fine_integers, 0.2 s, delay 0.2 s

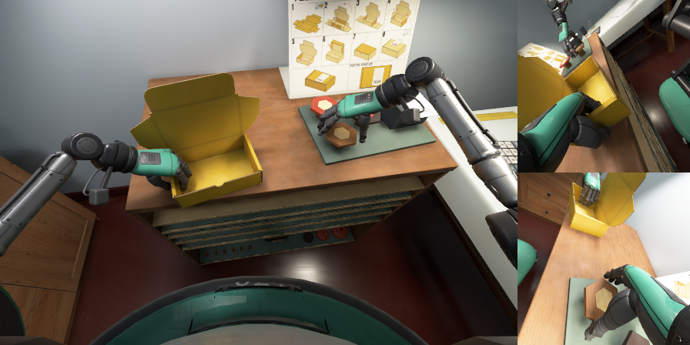R 518 -233 887, -1 0 -100, 28 96 0, 96, tips 15 -10 124, 21 104 125, 4 105 125, -13 105 122, -28 104 103. L 376 214 846, 1 -4 -100, -31 95 -4, 3, tips 17 -40 123, 23 -57 124, 4 -58 124, -13 -58 120, -27 -63 109. Base. Head 0 54. Camera 96 0 1357, 53 0 -85, 0 -100 0
51849,-23297,88655,-4372,-31040,-4,9600,1509,-1036,12359,2117,10439,12469,386,10450,12539,-1253,10524,12167,-2800,10357,10269,37576,21370,84605,-4876,30944,-649,292,1651,-3958,12272,2337,-5743,12432,371,-5756,12363,-1252,-5837,12041,-2702,-6284,10893,0,0,0,1,9495

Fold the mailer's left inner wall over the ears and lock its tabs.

51889,-23261,88592,-4372,-31068,7,9600,1512,-1053,12380,2112,10478,12441,391,10468,12537,-1247,10512,12167,-2812,10329,10315,39481,22821,84496,-3023,31128,-557,0,2056,-7406,10219,1923,-3371,11355,445,-4694,11780,-1235,-5609,11944,-2701,-6141,10892,-3,-10,-5,1,9492
